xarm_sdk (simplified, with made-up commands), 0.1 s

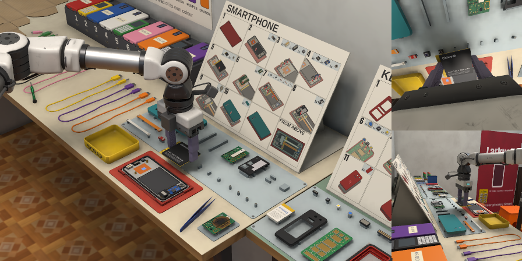R 759 -119 50, 1 1 -100, -23 -97 -1, 68. Camera -232 -897 949, 67 49 -56, 57 -82 -5
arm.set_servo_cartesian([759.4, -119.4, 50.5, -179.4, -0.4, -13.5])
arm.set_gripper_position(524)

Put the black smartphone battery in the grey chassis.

arm.set_servo_cartesian([704.1, -114.8, 48.5, -179.5, 0.1, -15.0])
arm.set_gripper_position(447)
